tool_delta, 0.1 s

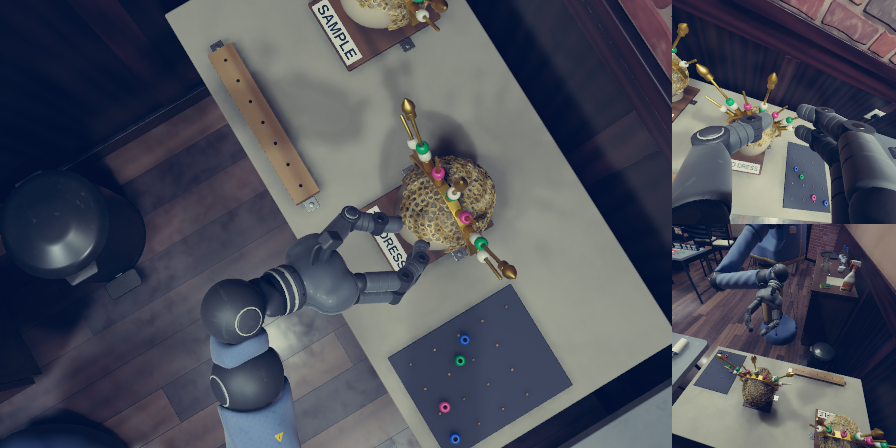R 74 1133 83, 79 50 35, 54 -31 -78, 30, tips 0 -27 177, 15 26 178, -15 26 178. Base. Camera 1520, -1 100 9, 100 1 0

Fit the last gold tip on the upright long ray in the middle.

R478497475502507510501t500500500i500499500m500500500 B500500500
